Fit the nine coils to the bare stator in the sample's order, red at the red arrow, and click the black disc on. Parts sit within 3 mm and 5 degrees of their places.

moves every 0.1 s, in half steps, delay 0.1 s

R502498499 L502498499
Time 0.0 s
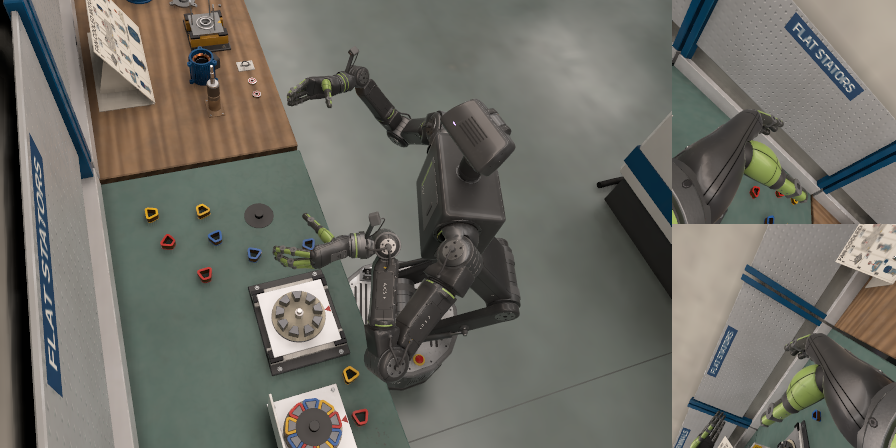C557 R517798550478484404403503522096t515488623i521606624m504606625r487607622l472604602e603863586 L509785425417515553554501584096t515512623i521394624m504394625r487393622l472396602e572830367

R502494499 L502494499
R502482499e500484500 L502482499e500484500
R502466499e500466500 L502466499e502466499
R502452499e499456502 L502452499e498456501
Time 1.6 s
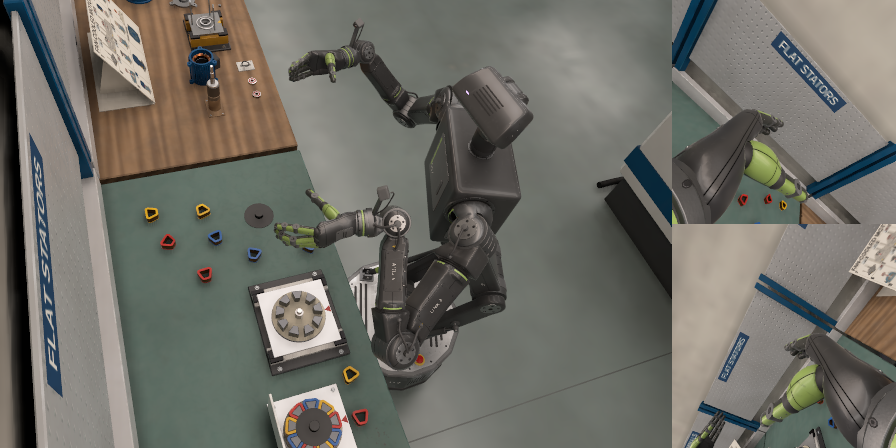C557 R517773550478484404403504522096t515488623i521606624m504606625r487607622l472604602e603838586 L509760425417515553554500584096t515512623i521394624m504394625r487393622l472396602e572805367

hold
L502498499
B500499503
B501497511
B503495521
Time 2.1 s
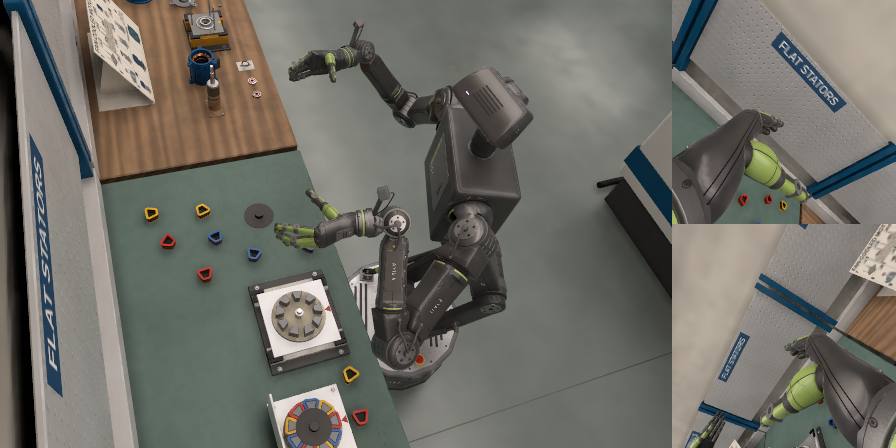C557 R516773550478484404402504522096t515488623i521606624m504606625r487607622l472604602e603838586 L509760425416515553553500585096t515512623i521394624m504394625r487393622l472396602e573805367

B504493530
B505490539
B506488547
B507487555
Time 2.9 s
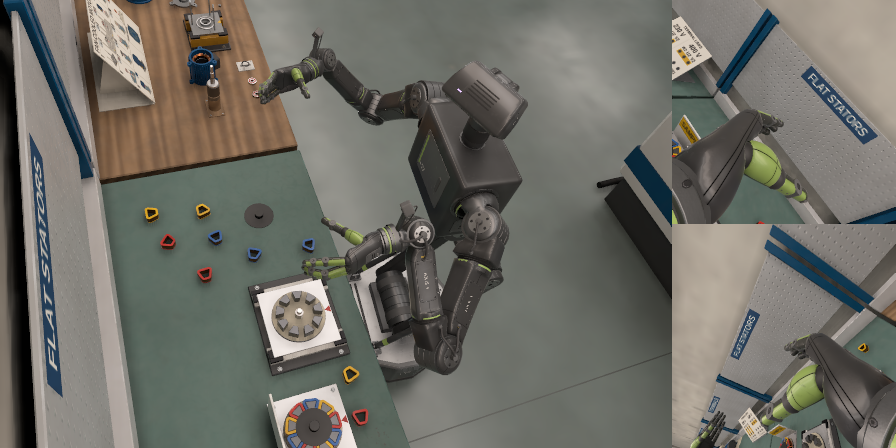C557 R497773526505484401400503495096t515488623i521606624m504606625r487607622l472604602e570838585 L524760404405515528529500596096t515512623i521394624m504394625r487393622l472396602e600805366

B510481578
B510481579
B510481579
B510481577
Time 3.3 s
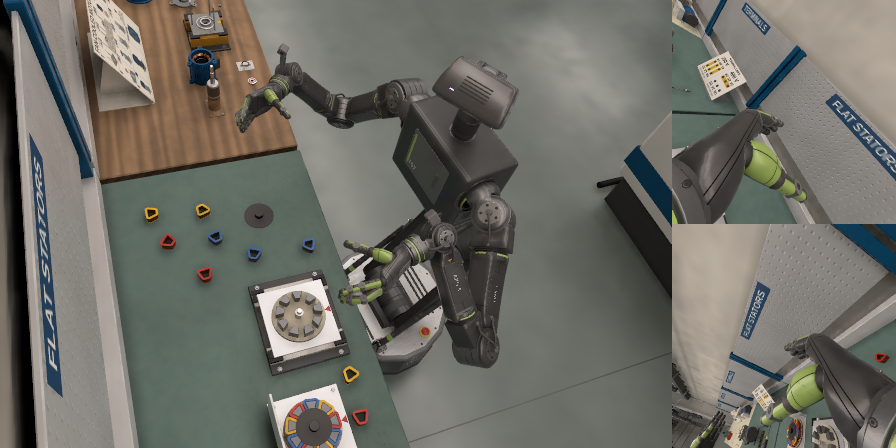C557 R485773502528484405404504471096t515488623i521606624m504606625r487607622l472604602e542838576 L540760390401515505505500600096t515512623i521394624m504394625r487393622l472396602e624805371

B510482575
B509483572
B509483567
B508485561
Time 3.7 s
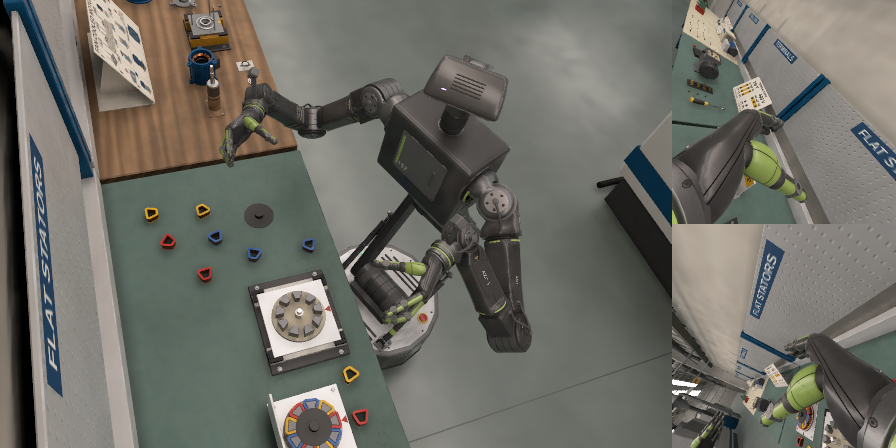C557 R480773477549484414414504450096t515488623i521606624m504606625r487607622l472604602e519838561 L559760380403515482482501598096t515512623i521394624m504394625r487393622l472396602e645805381

B507487554
B505489546
B504490538
B503493529
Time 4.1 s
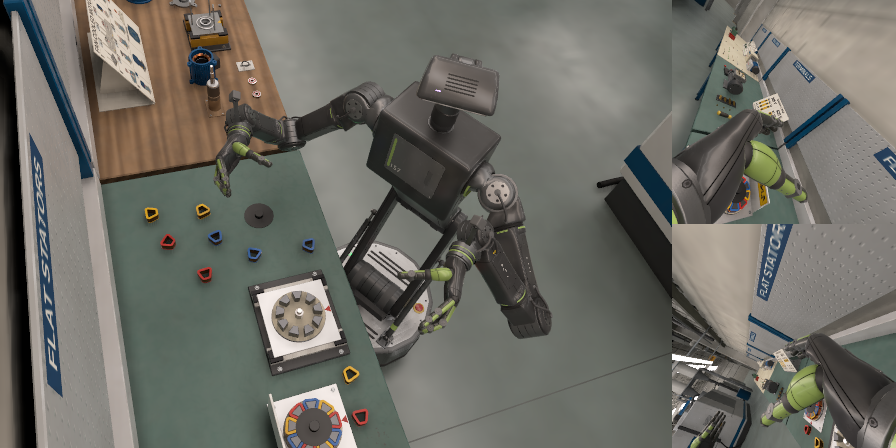C557 R480773457563484424423504436096t515488623i521606624m504606625r487607622l472604602e504838548 L574760376407515466466501594096t515512623i521394624m504394625r487393622l472396602e659805391

B503495520
B501498510
hold
hold
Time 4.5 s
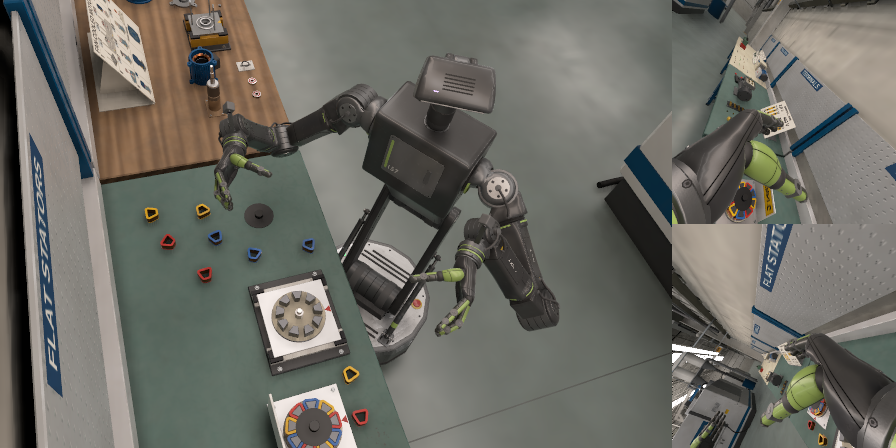C557 R481773450568484428428504431096t515488623i521606624m504606625r487607622l472604602e498838542 L580760375410515460459501591096t515512623i521394624m504394625r487393622l472396602e664805395

hold
hold
hold
hold
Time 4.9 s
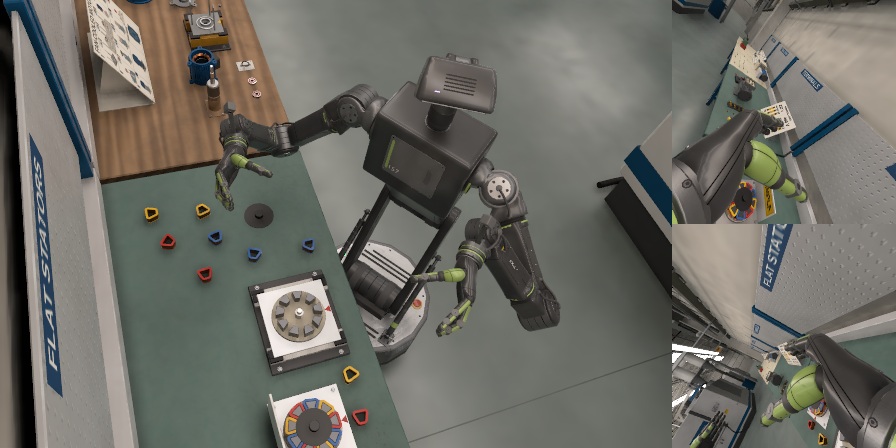C557 R481773450568484428428503431096t515488623i521606624m504606625r487607622l472604602e499838542 L581760375410515460459500591096t515512623i521394624m504394625r487393622l472396602e664805395

Li499500500m500508500r500503501
Li497500500m500530494r500525500l501510505
Li495500500m501553474r501555484l504540505
Li495500500m502552453r502560458l507563484
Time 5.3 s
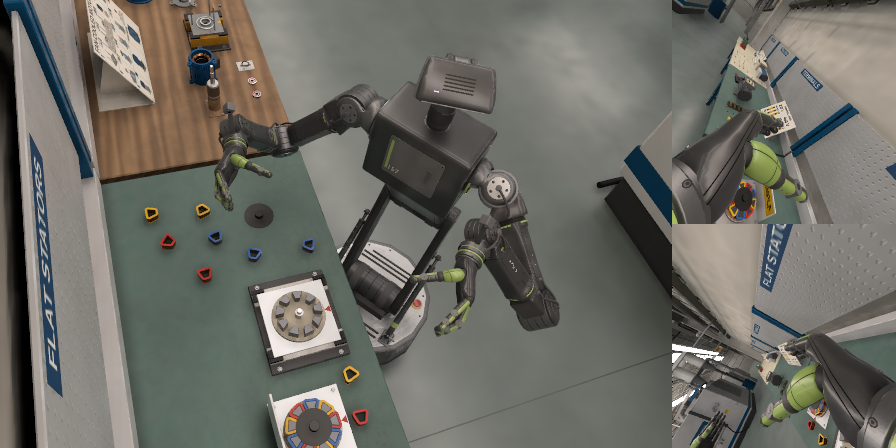C557 R481773450568484428428504431096t515488623i521606624m504606625r487607622l472604602e499838542 L580760375410515460459500591096t515512623i520394624m504404625r487399623l472397603e664805395

Lm502532456r503540445l506553458
Lr501514460l503526456
Lr501502483l501504471
Lr500500496
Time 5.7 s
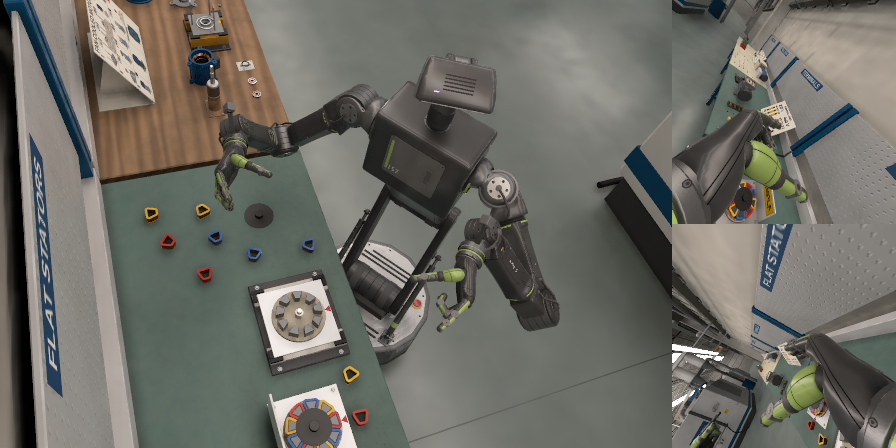C557 R481773450568484428428504431096t515488623i521606624m504606625r487607622l472604602e499838542 L580760375410515460459500591072t515512623i515395624m506456577r490460570l479462571e664805395

hold
L499502496499500498500t500489502i500517502l500500498
L492508488501500496500
L482524472504502491500t500487501i500515501
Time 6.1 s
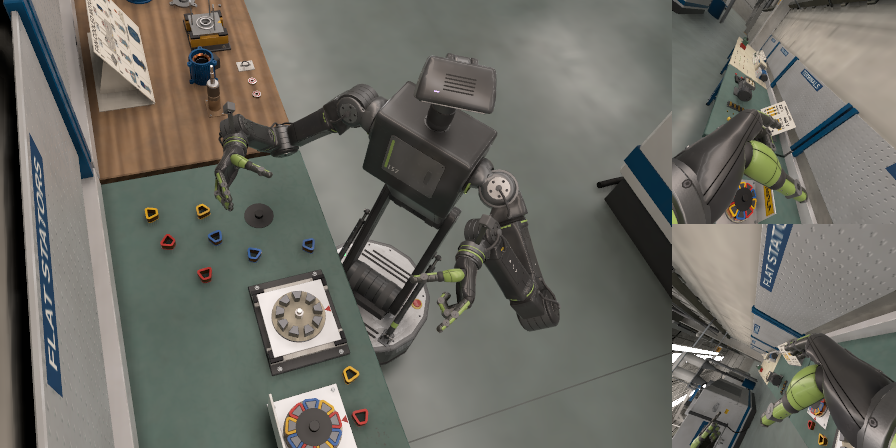C557 R481773450568484428428504431096t515488623i521606624m504606625r487607622l472604602e499838542 L580761374410515460459501591068t515511624i515398625m506456575r490460566l479462561e664805395

L471542454504504486500t500490500i500510500
L463562440507504479500t500491500i500511500
L459578435508504475500t500490500i500510500e495512504
L460592437509506473500t500490500i500504500e495512504
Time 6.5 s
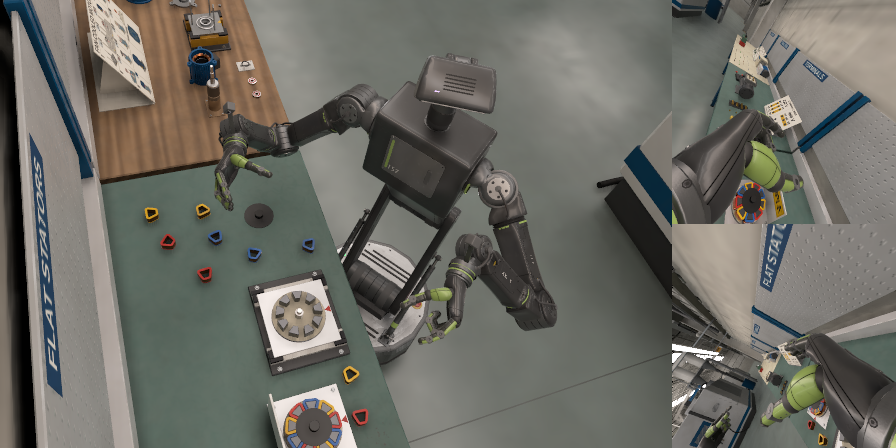C557 R481773450568484428428504431096t515488623i521606624m504606625r487607622l472604602e499838542 L574770365411526463462502592044t515495625i515417626m506456575r490460566l478461560e663808396

L466600443509506473500t500491500i500502500e493514504
L472608452509506473500t500494499i501510498m500500499r500500499l501499499e491516507
L479612460509504473500t500499500i500501500l501500500e491518507
L483616469509504473500t500495499i500505499e491520507
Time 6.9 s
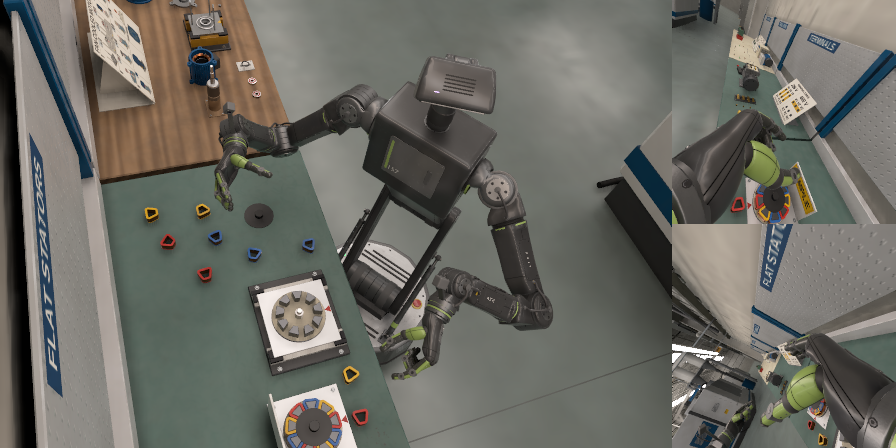C557 R481773450568484428428504431096t515488623i521606624m504606625r487607622l472604602e499838542 L566793352417547469466502594030t515485625i515424625m506456575r490460566l479461560e662811397

L487620477509506473500t500499500i499495501e492520508
L493620481509506473500e493522510
L497622488507504473500t500502500e490522509
L499622496508504475500
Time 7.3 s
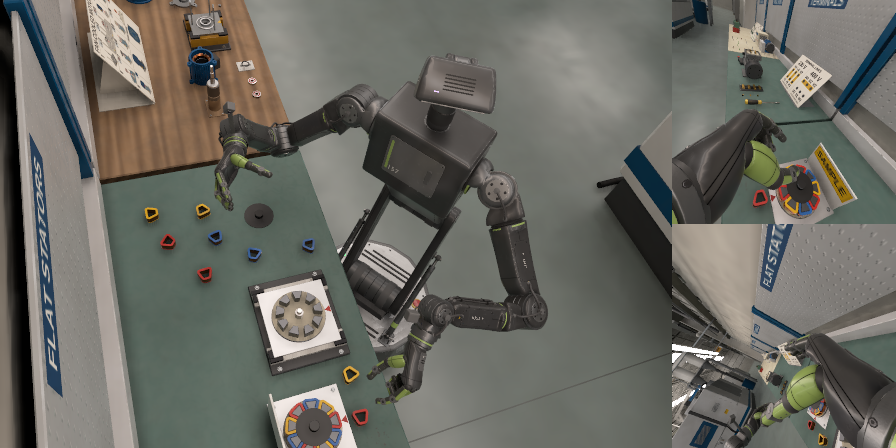C557 R481773450568484428428503431096t515488623i521606624m504606625r487607622l472604602e499838542 L563821346428565477471502596027t515482624i515424626m506456574r490460566l479461560e660816399

L502620499508504475500t500501500
L504620501508504475500
L505620503508504477500e482522511
L505606505507504479500e482518509
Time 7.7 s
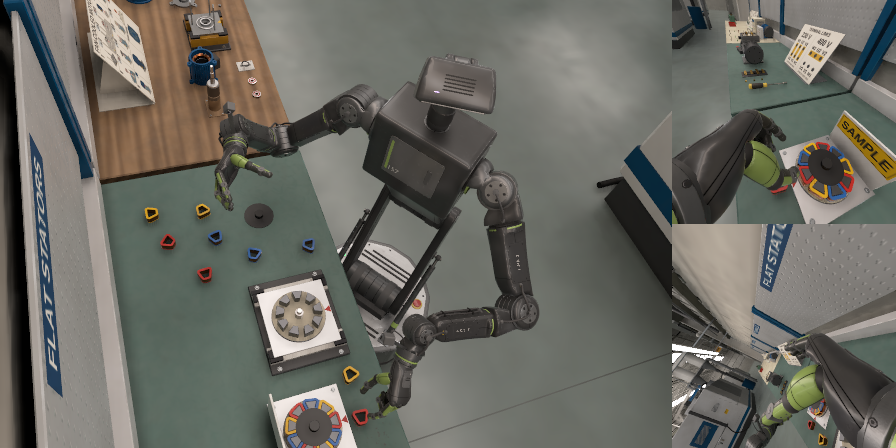C557 R481773450568484428428504431096t515488623i521606624m504606625r487607622l472604602e499838542 L564852346443581484475501597029t515484624i515423626m506457574r490460566l479461560e656823402

L505588505506504484500e481518507
L503564503503502489500e483516507
L502538501502500493500
L501518502
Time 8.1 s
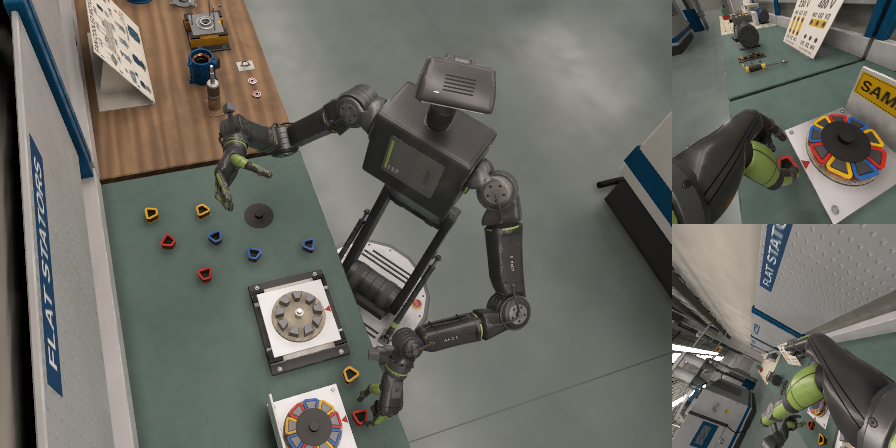C557 R481773450568484428428504431096t515488623i521606624m504606625r487607622l472604602e499838542 L565870346451587489477500597029t515484624i515423626m506456574r490460566l479461560e654826404

L501506502
L502500501
hold
hold
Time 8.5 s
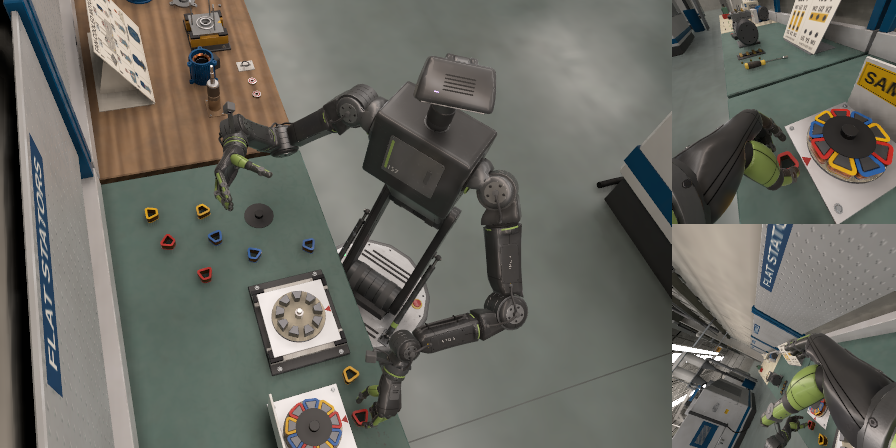C557 R481773450568484428428504431096t515488623i521606624m504606625r487607622l472604602e499838542 L565873346452587489477500597029t515484624i515423626m506457574r490460566l479461560e653826404

hold
hold
L502496501
hold
L502496501
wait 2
L507512502499500498500
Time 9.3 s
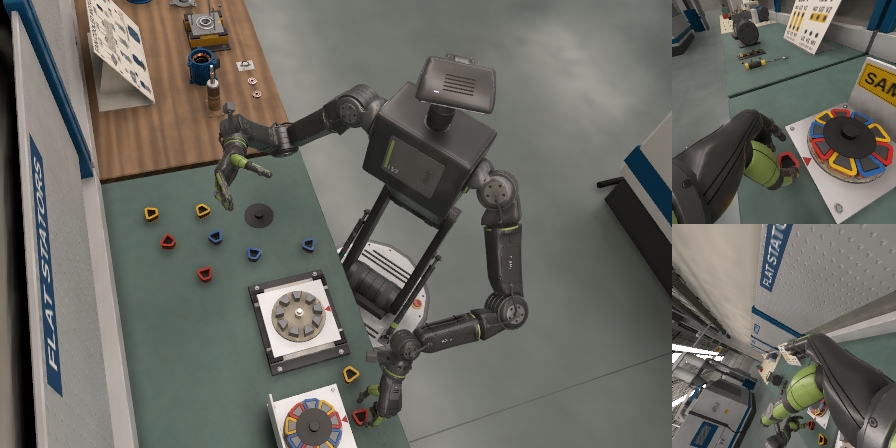C557 R481773450568484428428504431096t515488623i521606624m504606625r487607622l472604602e499838542 L565872346452587489477500597029t515484624i515423626m506457574r490460566l479461560e653826404

L511528501
L509540502
L505544503498500501500
L503536503
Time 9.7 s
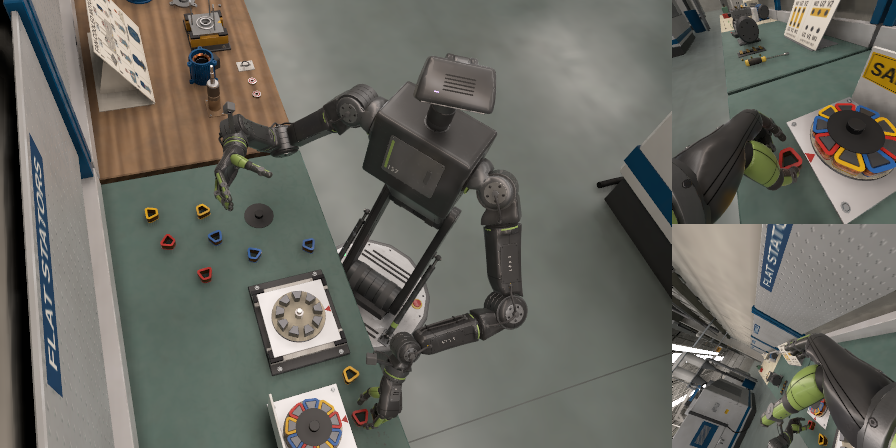C557 R481773450568484428428504431096t515488623i521606624m504606625r487607622l472604602e499838542 L566878347453588489477500597029t515484624i515423626m506456574r490460566l479461560e653828406

L501522502t500494500i500507500
L500510500t500488500i500513500
L502506499t500488500
Lt500497500i500505499
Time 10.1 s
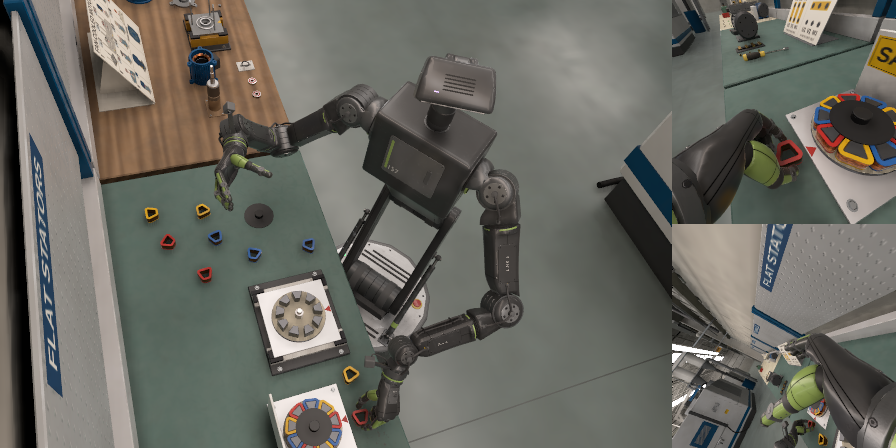C557 R481773450568484428428504431096t515488623i521606624m504606625r487607622l472604602e499838542 L566884347453588489477500597022t515479624i515428626m506457574r490460566l479461560e652830407

Lt500492498i501508497m500500498r500500498l500499498
Lt501487497i502514496m500500497r500500497l500500497
Lt500485496i502514496m500500497l501500497
L502496501t500484496i502515496m500500497r500500497l501500497
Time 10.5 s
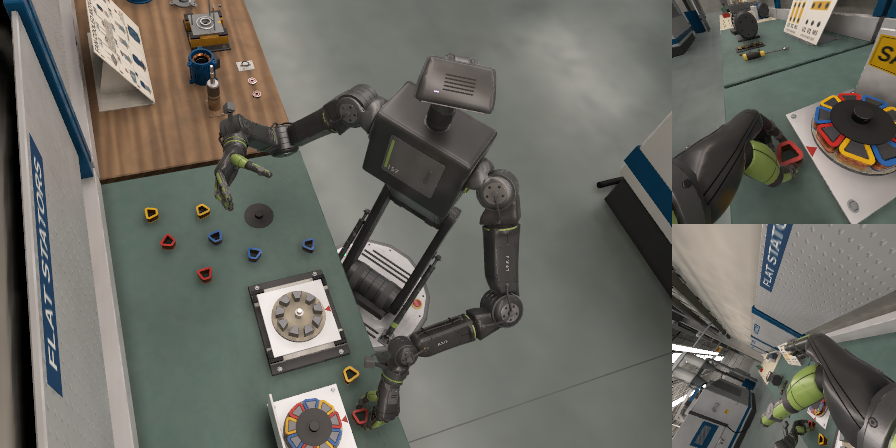C557 R481773450568484428428504431096t515488623i521606624m504606625r487607622l472604602e499838542 L566884347453588489477500597020t515478625i515430625m506456572r490460564l479461558e652830408

L502486501m500500497r500500497
L501470504t501485497m500500497l500500498e507486490
L494442516500508500500m500500497r500500497l500500498
L488424532500520500500
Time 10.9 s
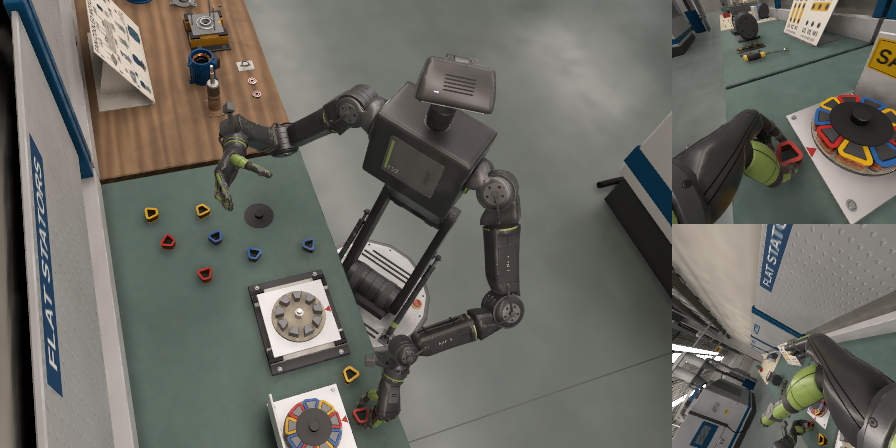C557 R481773450568484428428504431096t515488623i521606624m504606625r487607622l472604602e499838542 L566882347453588489477500597019t515478624i515430625m506456568r490460561l479461555e653829407

L478424556500534500500m500500497r500499497l500499498
L467432576501546502500
L461446585501552502500
L461462590500556500500m500499498r500499499l500499499e513472486
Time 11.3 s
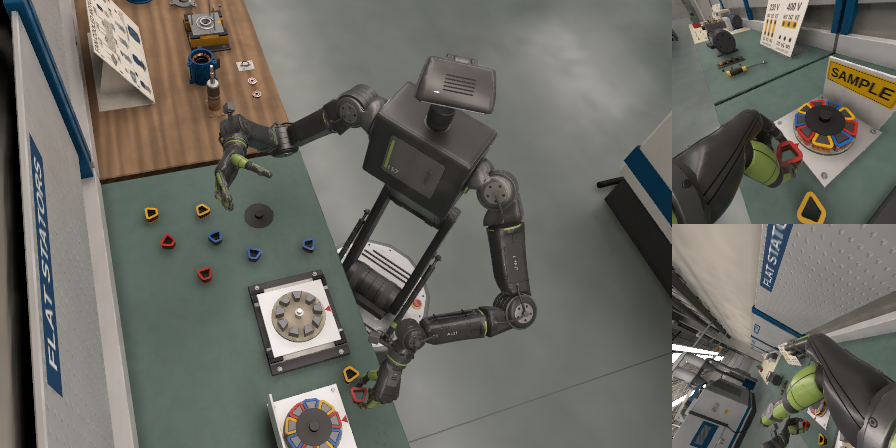C557 R481773450568484428428503431096t515488623i521606624m504606625r487607622l472604602e499838542 L561866359451587500501501600019t515478624i515430625m506456565r490459558l479460553e659823404

L459472592500558500500e504474484
L457478593501556502500e494480485
L457484593501556502500m500499499r499499499l500499499
L455488593500558500500
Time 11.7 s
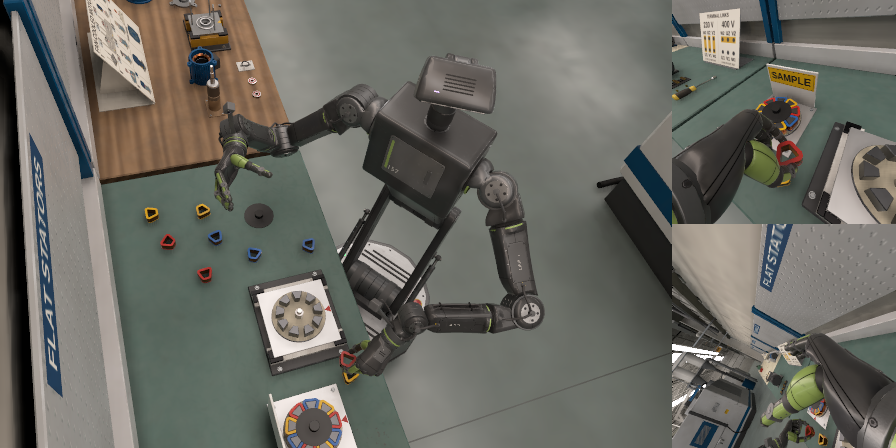C557 R481773450568484428428504431096t515488623i521606624m504606625r487607622l472604602e499838542 L552860379455587520542501591020t515478624i515430625m506455563r490459557l478459552e660818401

L455494593500558500500
L456500595501558502500
L455506593502556501500
L458508588500554500500
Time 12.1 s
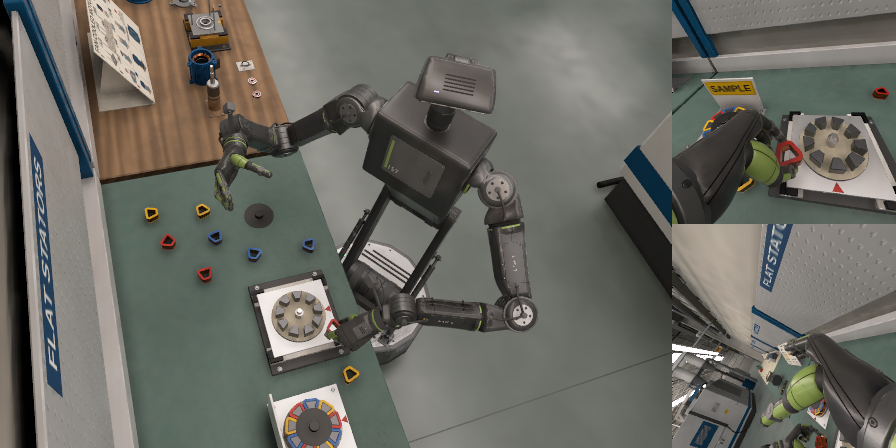C557 R481773450568484428428504431096t515488623i521606624m504606625r487607622l472604602e499838542 L542859401468587537577501564020t515478624i515430625m506455563r490458556l478458551e653817398

L465512574500546500500
L473516559500534500500
L484518538501522502500
L493514521501512502500
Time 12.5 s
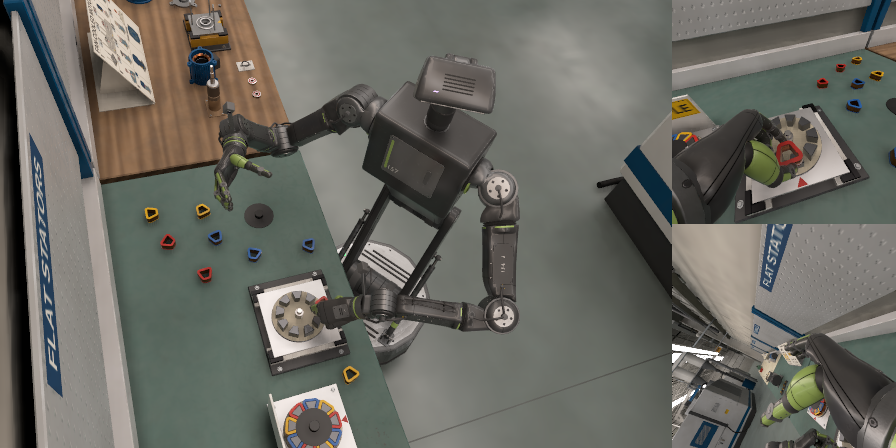C557 R481773450568484428428504431096t515488623i521606624m504606625r487607622l472604602e499838542 L535862417482587546594501535020t515478624i515430625m506455563r490458556l478458551e642817397

L500508508
hold
L502498499500500500500
hold
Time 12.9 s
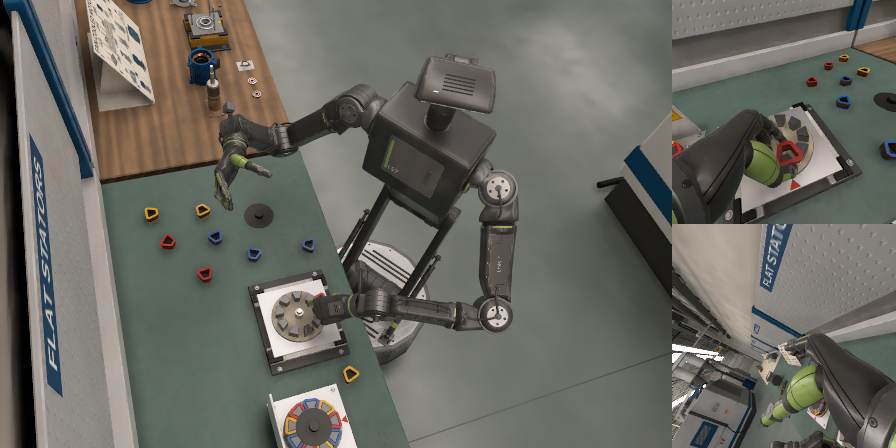C557 R481773450568484428428504431096t515488623i521606624m504606625r487607622l472604602e499838542 L533864420484587547596502529020t515478624i515430625m506455563r490458556l478458551e640818397

hold
hold
L501502498499500498500
L501506496501500498500
L501506496501500498500
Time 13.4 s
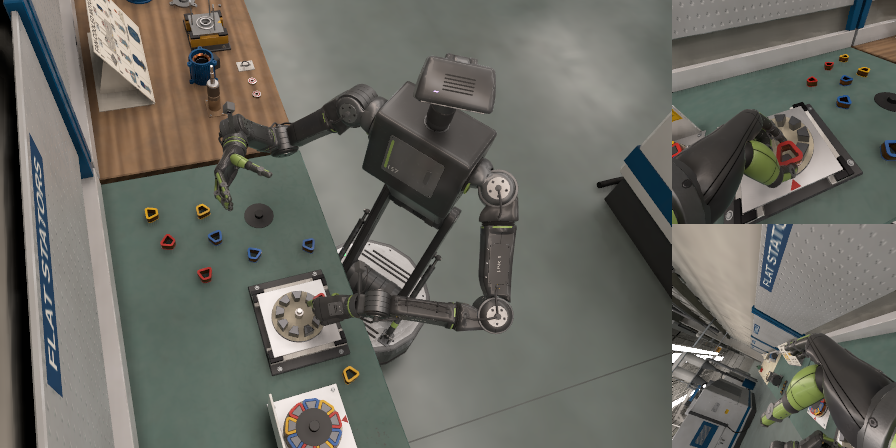C557 R481773450568484428428504431096t515488623i521606624m504606625r487607622l472604602e499838542 L533865420485587547596501529020t515478624i515430625m506455563r490458556l478458551e639818397

L501506496
L501508498499498498500
L502510499
L502510499
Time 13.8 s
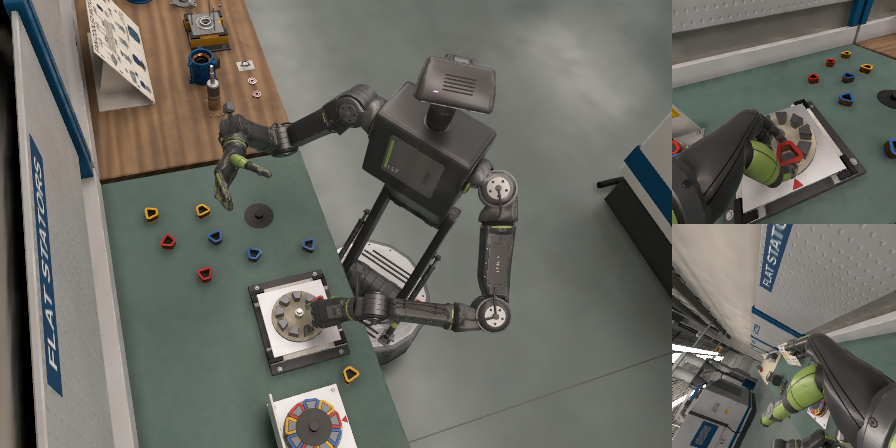C557 R481773450568484428428504431096t515488623i521606624m504606625r487607622l472604602e499838542 L533867419486587547595499530020t515478624i515430625m506455563r490458556l478458551e639819398

L502508501
L502508501
L502510501
L502510501
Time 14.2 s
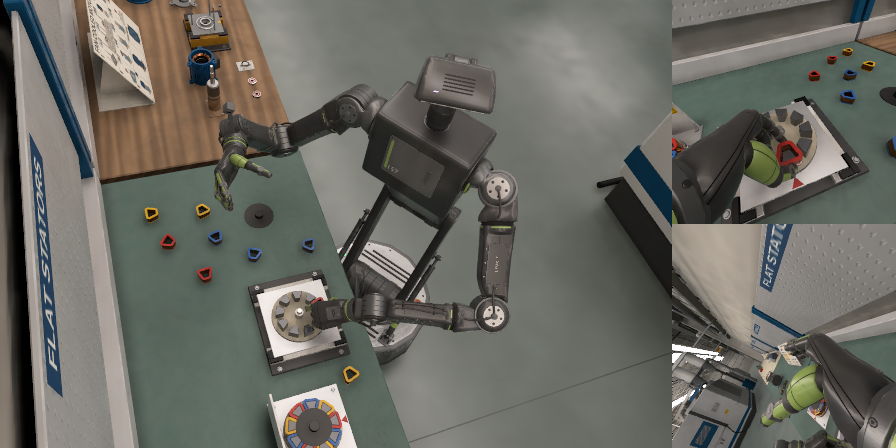C557 R481773450568484428428504431096t515488623i521606624m504606625r487607622l472604602e499838542 L533869419486587547595499530020t515478624i515430625m506455563r490458556l478458551e638820398

L502508499
L504508499
L504508501
L502508501e496498499
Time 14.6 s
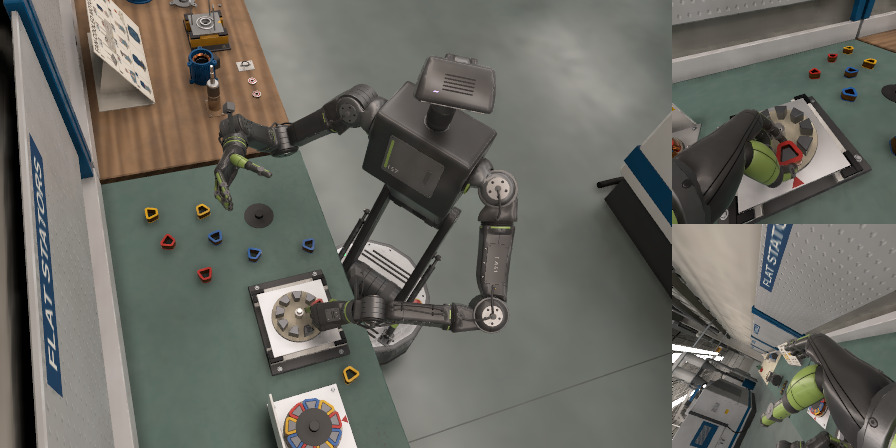C557 R481773450568484428428504431096t515488623i521606624m504606625r487607622l472604602e499838542 L533872419486587547595499530020t515478624i515430625m506455563r490458556l478458551e638821399

L502510501
L502508499
L504504499
hold
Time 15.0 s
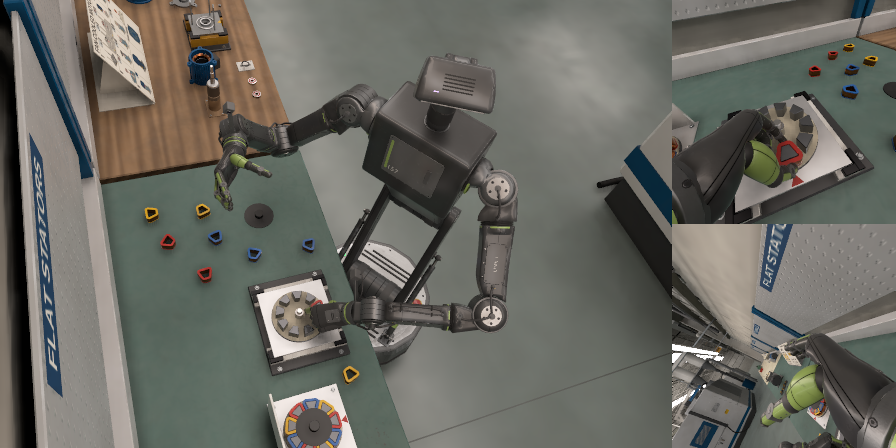C557 R481773450568484428428504431096t515488623i521606624m504606625r487607622l472604602e499838542 L533874419486587547595499530020t515478624i515430625m506455563r490458556l478458551e638821399

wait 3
Rm500499500
Ri498500500m500488501r500494501l500499500
Ri496500500m500457488r500467498l502482507
Ri495500500m502442464r502438474l505451500
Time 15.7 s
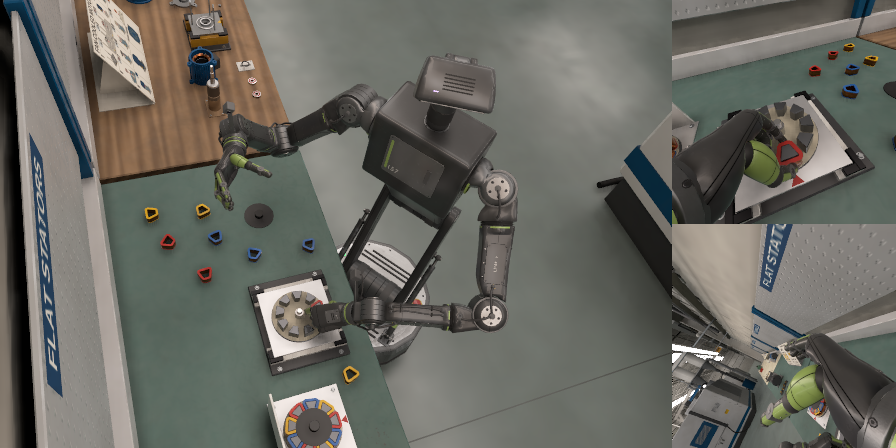C557 R481773450568484428428504431096t515488623i520606624m504600626r487603622l472603603e499838542 L533874419486587547595499530020t515478624i515431625m506455563r490458556l478458551e638821399

Rm502454454r502443453l507437475
Ri498500500m502478464r503467451l505454453
Rr502492471l503482460
Rm500498493l500499479
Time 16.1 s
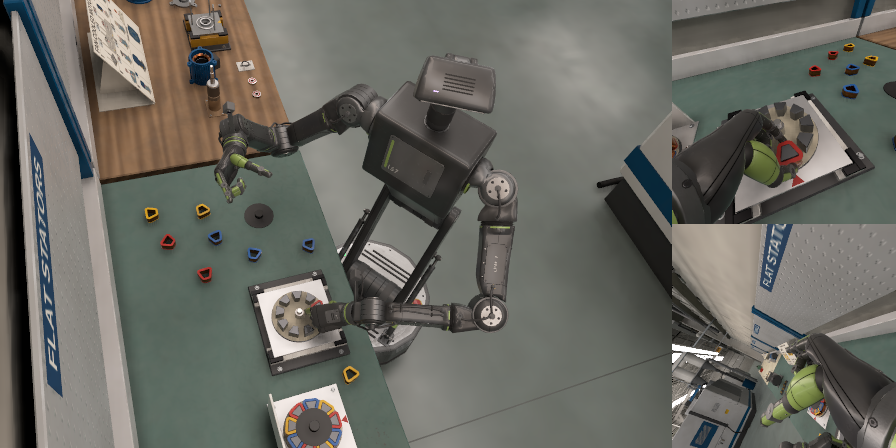C557 R481773450568484428428504431071t515488623i516604624m506544580r490540575l478537572e499838542 L533874419486587547595499530020t515478624i515431625m506455563r490458556l478458551e638821399

Rm500500495l501500496
R501500502502502501500t500510501i499489501r500501496l501501496 Lt500491499i501508499
R495508505507504502500t500512501 L502498501t500499500i500501500
R486522510513510503500t500513501i500487501l500501498 L502496501t500502500i500498500
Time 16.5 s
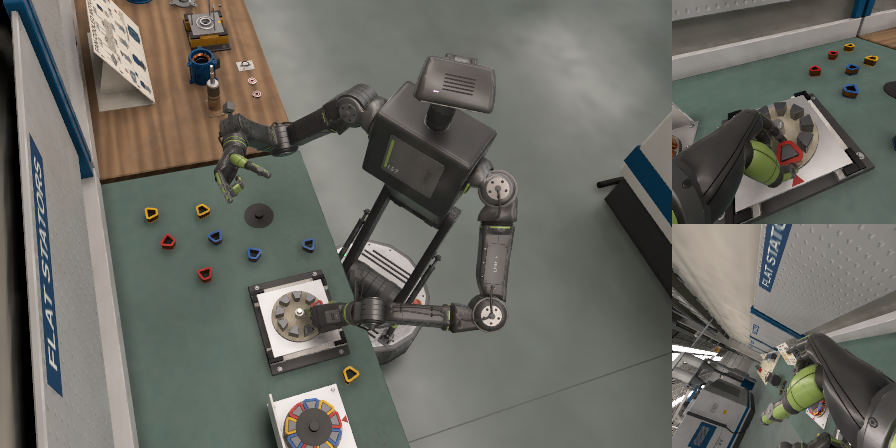C557 R480774451567486427427504432064t515493624i515599625m506544574r490540568l479539561e499838542 L533874419486587547595499530021t515478625i515430625m506455563r490458556l478458551e638821399

R471538516522518504500t500512500i500487500 L502494501t500504500i500496500
R459554524531524508500t500513500i500487500r500500499 L502488501t500506500i500494500m500501502r500501502l500501501
R448568529538526508500t500513500i500488500 L501476502i500494500m500502506r500500504l501502503
R443576528538528508500t500504500i500497500 L505458496t500502500i500497500m500502507r500501503l501502506
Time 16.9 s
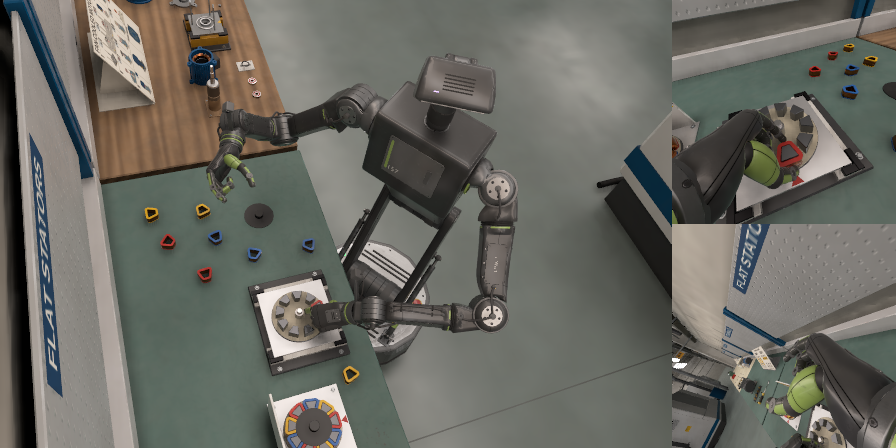C557 R472785454556503417417513445040t515508624i515583625m506544574r490540566l479539560e499835551 L533873419486587547595499530028t515483625i515425625m506455564r490459557l478459552e638821399

R441580527538528510500t501516498i502484498m500500498r500500498l500500498 L515434487500496500500m500501507r500501506l500500504
R441582527536526509500t500503500i500498500m501500500r499500500l500499500 L532424472500490500500m500500506l500500503
R441582527536526509500t500502500m500500501 L556428449498482501500r500501505l500500502
R443584526536526509500r500500501l500500501 L575440434498476501500r500500502
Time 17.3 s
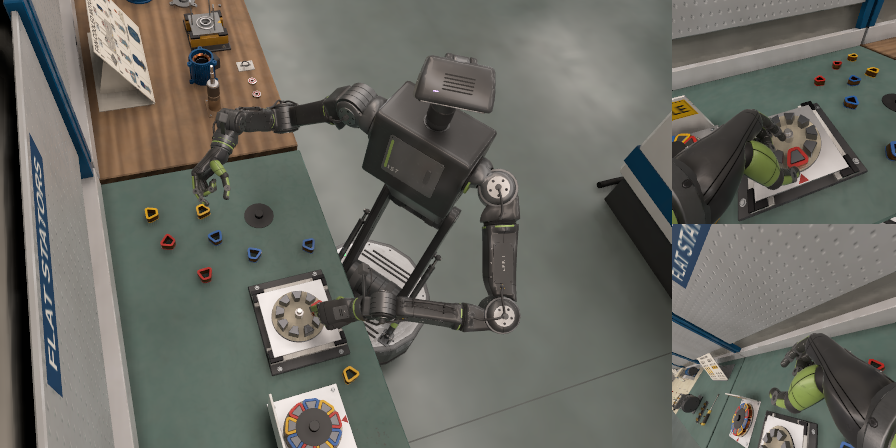C557 R457805460537530412407520468024t516519624i516573625m506544573r490540565l479539559e499832560 L538859414484587546593499535029t515484625i515423625m506457572r490460563l478460557e643816396

R443586526533526507500 L583452425498474501500m500500501r500500502l500500502e588456496
R442588524531524508500 L586466422498474499500
R442588524531524508500 L586476422499472498500l501500501
R444590524533524507500 L588484422499470498500
